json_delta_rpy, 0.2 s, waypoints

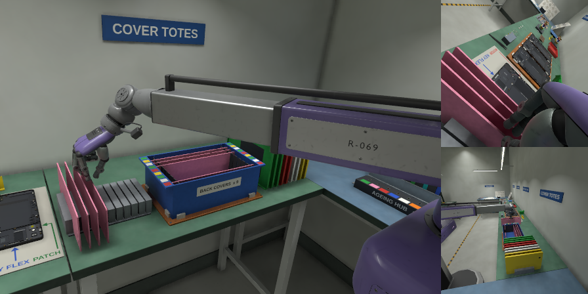R 759 431 124, 12 0 -99, 2 100 0, 7, tips 15 37 122, 24 59 122, 6 58 123, -9 31 79, -18 32 71. Base. Camera -21 591 539, 74 -55 -38, -57 -82 9

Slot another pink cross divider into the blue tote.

{"arm": {"position": {"x": 1.6, "y": 0.0, "z": -5.4}, "rotation": {"roll": -0.1, "pitch": 0.1, "yaw": 0.5}, "thumb": {"thumb_x": 0.0, "thumb_y": 0.3, "thumb_z": -0.4}, "index": {"index_x": 0.0, "index_y": 0.2, "index_z": -0.2}, "middle": {"middle_x": 0.0, "middle_y": -0.1, "middle_z": 0.0}, "ring": {"ring_x": -0.1, "ring_y": 0.6, "ring_z": -1.1}, "little": {"little_x": 0.2, "little_y": 0.5, "little_z": 0.7}}}
